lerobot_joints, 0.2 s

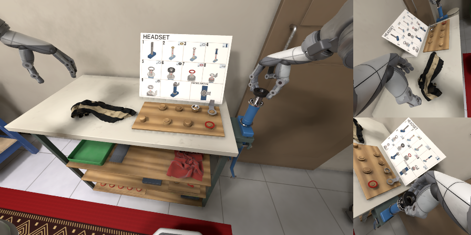R joints 100 90 -76 134 91 -60 43, 545 -237 162, 0 0 -100, 88 47 0, 38, tips 14 22 134, 26 77 136, 6 76 135, -11 47 60. L joints 52 96 -24 98 121 -80 -26, 555 481 177, 0 0 -100, -64 77 0, 81, tips 11 -2 134, 25 -100 136, 7 -100 135, -11 -100 131. Torso joints 482. Base. Head 5 42. Camera 137 8 390, 74 7 -67, 9 -100 0
{"right_j1.pos": 99.9, "right_j2.pos": 89.9, "right_j3.pos": -76.4, "right_j4.pos": 133.6, "right_j5.pos": 91.4, "right_j6.pos": -60.0, "right_j7.pos": 43.4, "right_grip.pos": 37, "right_thumb_x.pos": 13.9, "right_thumb_y.pos": 21.9, "right_thumb_z.pos": 134.0, "right_index_x.pos": 25.5, "right_index_y.pos": 76.8, "right_index_z.pos": 135.5, "right_middle_x.pos": 6.5, "right_middle_y.pos": 75.8, "right_middle_z.pos": 135.3, "right_ring_x.pos": -10.7, "right_ring_y.pos": 46.5, "right_ring_z.pos": 60.0, "left_j1.pos": 51.5, "left_j2.pos": 95.6, "left_j3.pos": -23.5, "left_j4.pos": 97.7, "left_j5.pos": 120.7, "left_j6.pos": -80.4, "left_j7.pos": -26.0, "left_grip.pos": 78, "left_thumb_x.pos": 10.7, "left_thumb_y.pos": -2.5, "left_thumb_z.pos": 133.6, "left_index_x.pos": 24.9, "left_index_y.pos": -100.0, "left_index_z.pos": 135.6, "left_middle_x.pos": 6.8, "left_middle_y.pos": -100.1, "left_middle_z.pos": 135.4, "left_ring_x.pos": -11.5, "left_ring_y.pos": -100.4, "left_ring_z.pos": 131.2, "t1.pos": 481.9, "forward.pos": 0.0, "left.pos": 0.0, "turn_left.pos": 0.0, "pan.pos": 5.1, "tilt.pos": 41.9}

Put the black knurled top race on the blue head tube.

{"right_j1.pos": 98.7, "right_j2.pos": 89.9, "right_j3.pos": -76.8, "right_j4.pos": 134.2, "right_j5.pos": 89.7, "right_j6.pos": -59.1, "right_j7.pos": 44.1, "right_grip.pos": 23, "right_thumb_x.pos": 14.9, "right_thumb_y.pos": 53.9, "right_thumb_z.pos": 125.0, "right_index_x.pos": 23.6, "right_index_y.pos": 60.2, "right_index_z.pos": 131.4, "right_middle_x.pos": 6.5, "right_middle_y.pos": 60.5, "right_middle_z.pos": 130.1, "right_ring_x.pos": -10.7, "right_ring_y.pos": 45.7, "right_ring_z.pos": 60.6, "left_j1.pos": 51.5, "left_j2.pos": 95.6, "left_j3.pos": -23.5, "left_j4.pos": 97.7, "left_j5.pos": 120.7, "left_j6.pos": -80.4, "left_j7.pos": -26.0, "left_grip.pos": 78, "left_thumb_x.pos": 10.8, "left_thumb_y.pos": -1.5, "left_thumb_z.pos": 133.7, "left_index_x.pos": 24.7, "left_index_y.pos": -99.8, "left_index_z.pos": 135.2, "left_middle_x.pos": 6.8, "left_middle_y.pos": -100.3, "left_middle_z.pos": 135.4, "left_ring_x.pos": -11.5, "left_ring_y.pos": -100.5, "left_ring_z.pos": 131.2, "t1.pos": 482.0, "forward.pos": -0.1, "left.pos": -0.1, "turn_left.pos": 0.0, "pan.pos": 5.1, "tilt.pos": 41.9}
